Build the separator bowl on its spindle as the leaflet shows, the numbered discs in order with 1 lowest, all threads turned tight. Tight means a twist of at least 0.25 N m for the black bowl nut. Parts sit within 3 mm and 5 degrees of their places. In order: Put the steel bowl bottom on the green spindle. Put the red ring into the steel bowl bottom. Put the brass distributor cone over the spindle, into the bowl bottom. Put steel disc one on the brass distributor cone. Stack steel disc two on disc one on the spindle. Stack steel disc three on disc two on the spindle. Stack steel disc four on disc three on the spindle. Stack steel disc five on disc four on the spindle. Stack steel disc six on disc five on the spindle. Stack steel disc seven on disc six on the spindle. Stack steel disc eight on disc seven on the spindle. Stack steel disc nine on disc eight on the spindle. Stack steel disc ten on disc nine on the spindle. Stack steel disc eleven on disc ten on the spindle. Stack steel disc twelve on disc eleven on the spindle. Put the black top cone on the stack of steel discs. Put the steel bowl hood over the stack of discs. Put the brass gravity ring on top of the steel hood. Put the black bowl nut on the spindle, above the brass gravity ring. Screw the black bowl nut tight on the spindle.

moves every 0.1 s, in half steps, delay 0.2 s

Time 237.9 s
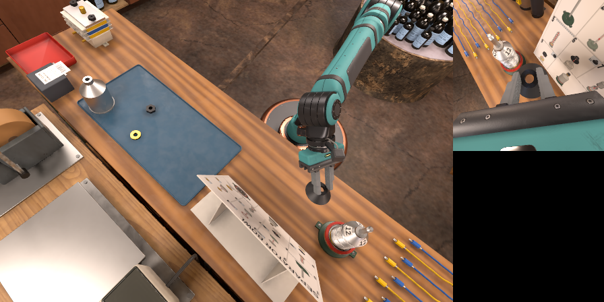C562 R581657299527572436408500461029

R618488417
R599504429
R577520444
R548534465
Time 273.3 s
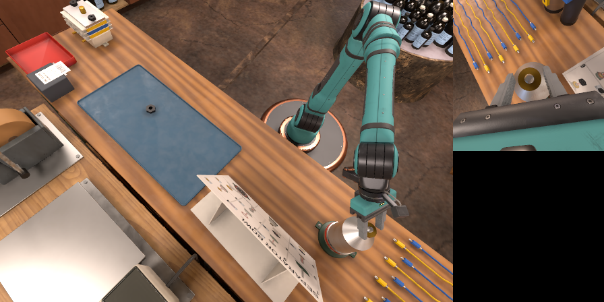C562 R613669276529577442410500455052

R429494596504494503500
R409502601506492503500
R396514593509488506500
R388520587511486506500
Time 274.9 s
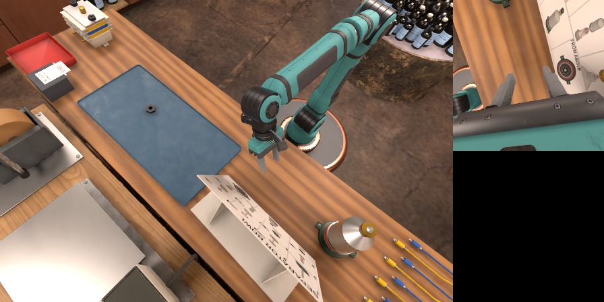C562 R545680331530590467427500432052

R379526582510484512500
R380524582510484513500
R380524582510484513500
R380524582510484513500
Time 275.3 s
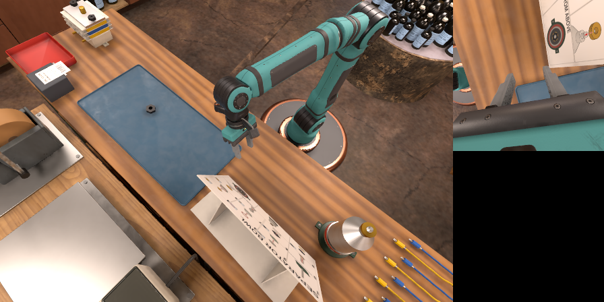C562 R525685344527593475433500426052

R378524581510484513500
R378524581510484513500
R379524580510486512500
R378524580508486514500
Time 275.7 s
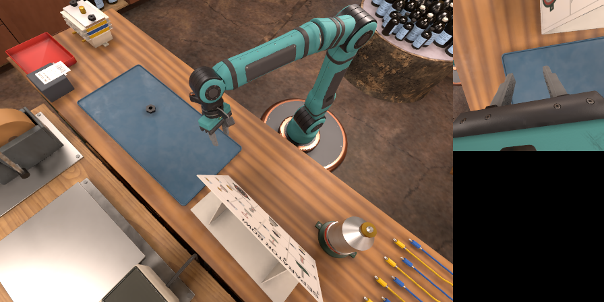C562 R504689358523596482440500420052

R378524581508486514500
R379524581508484513500
R378524581508484513500
R379524579509484513500
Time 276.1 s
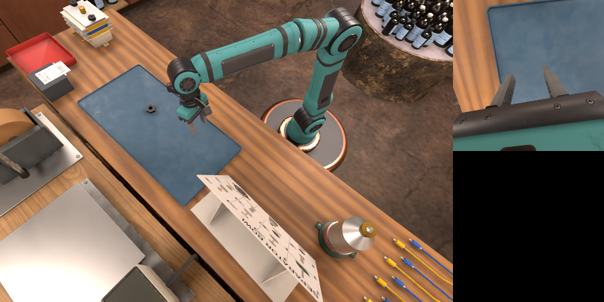C562 R484693372518598488447499415052

R377524578508484515500
R378524577507484514500
R378522579507484516500
R377522579506486515500
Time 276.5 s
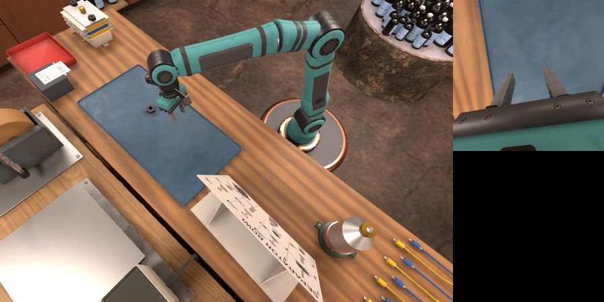C562 R463697385512599494456500410052

R380524577507486515500
R391534570506486514500
R407544559505488512500
R436550540503492510500
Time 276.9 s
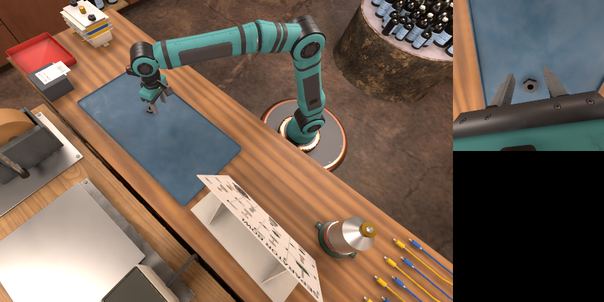C562 R442702399505600498464500407052

R463546521
R485532508
hold
hold
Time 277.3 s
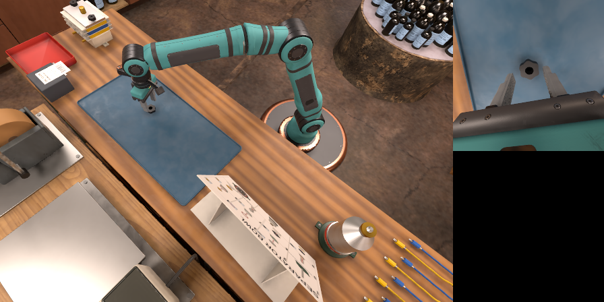C562 R432710405501600499468500405052

hold
R502498499
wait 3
R505496496
hold
hold
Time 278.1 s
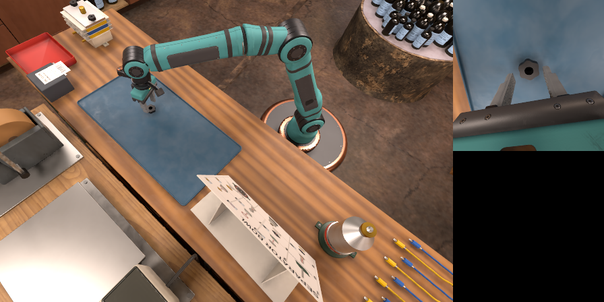C562 R431711406500600500468500405052

hold
hold
R502508499
R502516499500498500500
R502524499
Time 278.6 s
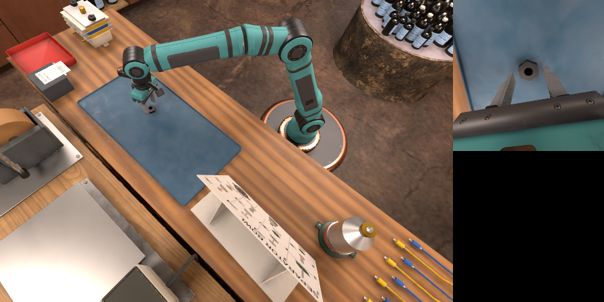C562 R431711405500600500468500405052

R502522499
R504514499
hold
hold
